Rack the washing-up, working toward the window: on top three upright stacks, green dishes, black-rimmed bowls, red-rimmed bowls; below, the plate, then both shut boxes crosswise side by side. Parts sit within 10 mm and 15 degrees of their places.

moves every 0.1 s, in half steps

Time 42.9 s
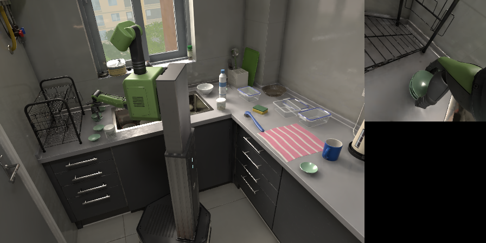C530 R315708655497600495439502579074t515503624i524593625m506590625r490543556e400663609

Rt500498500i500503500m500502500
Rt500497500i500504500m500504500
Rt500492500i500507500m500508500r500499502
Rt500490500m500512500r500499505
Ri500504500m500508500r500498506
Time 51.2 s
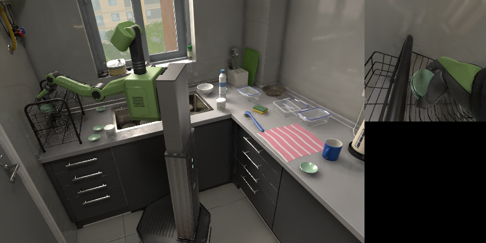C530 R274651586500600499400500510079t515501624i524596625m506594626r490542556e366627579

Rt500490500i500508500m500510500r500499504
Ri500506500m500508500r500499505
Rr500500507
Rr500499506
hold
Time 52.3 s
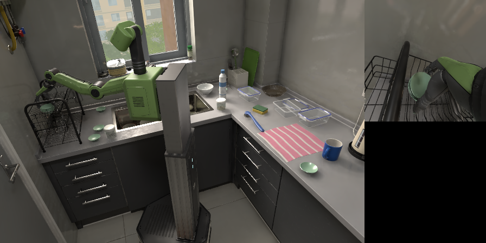C530 R273644586501600499401501510096t515491624i524603625m506602626r490540566e365623579

R517420516500504496500
R533436535500508491500
R552458557500512487500
R565478570498514483500
R571496577500516482500
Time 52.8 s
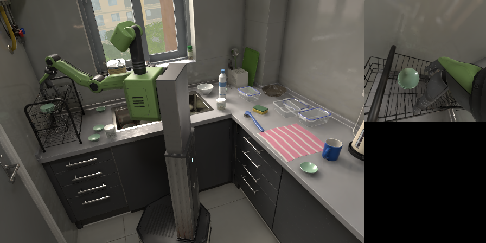C530 R284629597509600498402510518096t515491624i524603625m506602626r490540566e365617585

R572506579502516486500
R572518579502518490500
R572526579504520494500
R573534576506522499500
R574544571507526505500
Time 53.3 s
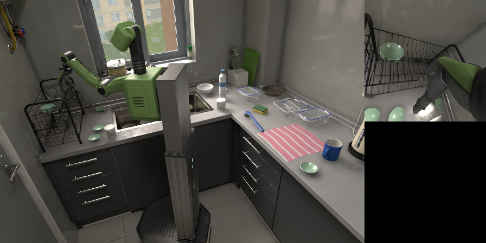C530 R303634617516599498408515536096t515491624i524603625m506602626r490540566e371630597

R574554560509528509500
R576560552510528511500
R578564542511528513500
R579568535509530514500
R580568528507530514500
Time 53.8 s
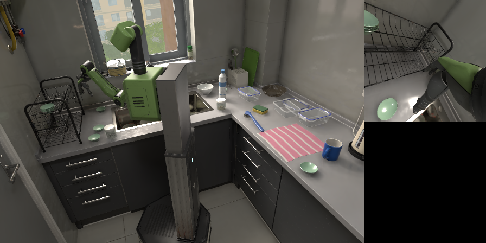C530 R323651630504600504420501560096t515491624i524603625m506602626r490540566e390655607

R582568522507528514500
R579566517507524514500
R571560512507522514500
R555546509503516510500
R536532505501510506500
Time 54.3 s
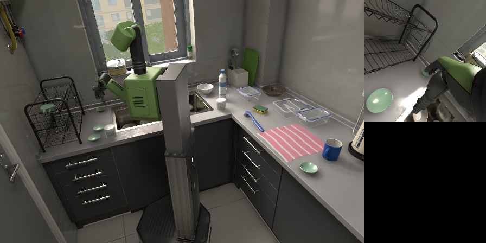C530 R342667635492599510435487575096t515491624i524603625m506602626r490540566e417671613

R516516501
R504506500500502500500
R500500500
hold
B499500500
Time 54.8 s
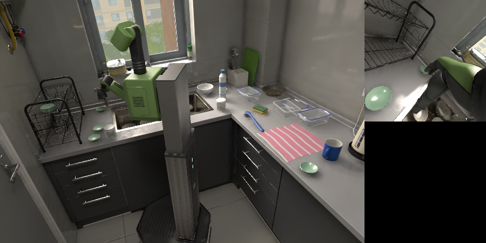C530 R344669635491599510437486577096t515491624i524603625m506602626r490540566e421672614

B493500503
B480500509
B466499519
B454498531
R505494496 B446497535
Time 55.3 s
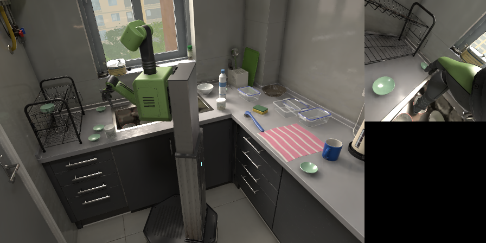C530 R356669628491599510435487574096t515491624i524603625m506602626r490540566e431672610

B440497536
B438496535
B439496534
B444496529
B452497523
